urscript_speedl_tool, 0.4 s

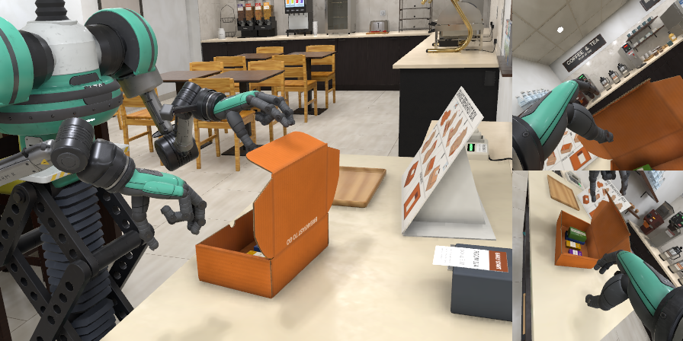R -154 343 825, 15 98 9, 86 -17 48, 55, tips 15 12 124, 24 82 126, 6 82 125, -10 40 66, -22 39 59. L 16 239 1025, 61 69 -39, -58 72 37, 85, tips 15 3 125, 24 -96 126, 7 -97 126, -10 -40 66, -21 -39 60. Base. Camera 495, -2 28 96, 100 5 0

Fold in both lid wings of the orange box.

speedl(in_tool([-0.117, 0.101, -0.024, -0.26, -0.16, 0.77]), a=5) # right
rq_move(110) # right
set_thumb([0.000, 0.000, 0.000]) # right
set_index([0.000, 0.000, 0.000]) # right
set_middle([0.000, 0.000, 0.000]) # right
set_ring([0.000, 0.000, 0.000]) # right
set_little([0.000, 0.000, 0.000]) # right
speedl(in_tool([-0.144, -0.013, 0.058, -0.16, 0.12, 0.09]), a=5) # left
rq_move(88) # left
set_thumb([0.000, -0.030, 0.000]) # left
set_index([0.000, 0.027, 0.000]) # left
set_middle([0.000, 0.028, 0.000]) # left
set_ring([0.000, 0.000, 0.000]) # left
set_little([0.000, 0.000, 0.000]) # left
set_base([0.000, 0.000, 0.000])
